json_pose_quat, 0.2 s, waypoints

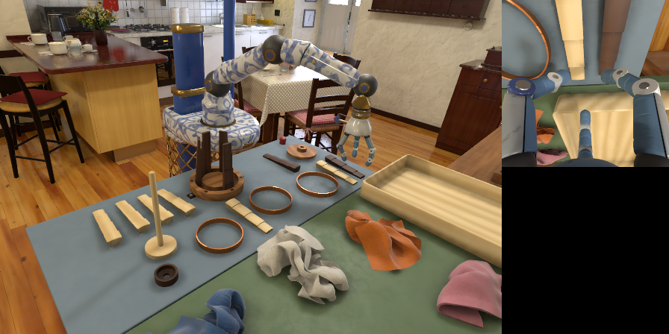R 652 164 89, 6 0 -100, 54 84 3, 65, tips 0 -32 147, 28 16 147, -50 29 146. Base. Camera 1161 -791 598, -65 59 -49, 66 75 4
{"arm": {"position": [0.652, 0.164, 0.089], "rotation": [0.027, 0.281, 0.959, 0.007], "gripper": 0.065, "thumb": [0.000, -0.032, 0.147], "index": [0.028, 0.016, 0.147], "middle": [-0.050, 0.029, 0.146]}, "base": [0.000, 0.000, 0.000]}

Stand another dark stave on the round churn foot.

{"arm": {"position": [0.652, 0.164, 0.090], "thumb": [0.000, -0.033, 0.146]}, "base": [0.000, 0.024, 0.000]}
